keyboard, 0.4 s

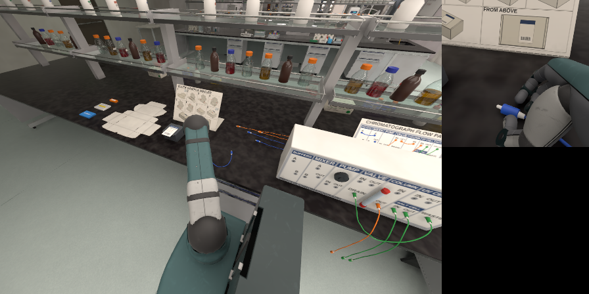R -195 779 824, -55 77 33, 51 0 86, 11, tips 18 28 106, 18 66 107, 7 43 74. Base. Head -66 46. Camera 1590, 0 72 70, 100 0 0

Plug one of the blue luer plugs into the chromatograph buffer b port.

> d7 r14 s5 l1
